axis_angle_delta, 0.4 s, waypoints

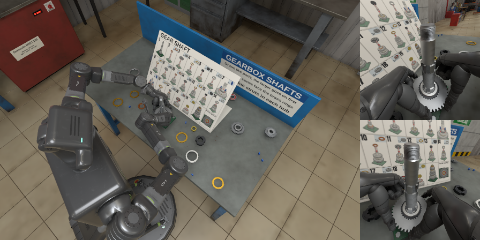R 414 250 837, 21 45 -87, 90 -43 0, 66, tips 11 -8 124, 13 100 125, 6 45 63, -10 42 56, -22 42 50. L 434 292 838, -20 -45 -87, -91 42 -1, 66, tips 12 9 124, 11 -99 125, 6 -45 63, -10 -43 56, -22 -41 51. Base. Camera 124 -353 1924, 28 42 -86, 82 -57 -1

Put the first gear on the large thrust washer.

right position: 0.0 0.1 0.2; rotation: 0.13 -0.84 0.52 0.3; gripper: 6.6; thumb: 0.2 -0.1 0.0; index: 0.1 0.0 0.0; middle: 0.0 0.0 0.1; ring: 0.0 -0.1 0.1; little: 0.0 0.0 0.0
left position: -0.1 -0.1 0.0; rotation: 0.00 0.69 -0.73 0.5; gripper: 6.7; thumb: 0.1 0.0 0.0; index: 0.0 0.0 0.0; middle: 0.0 0.0 0.0; ring: 0.0 0.0 0.0; little: 0.0 0.0 0.0
base: 0.0 0.0 0.0
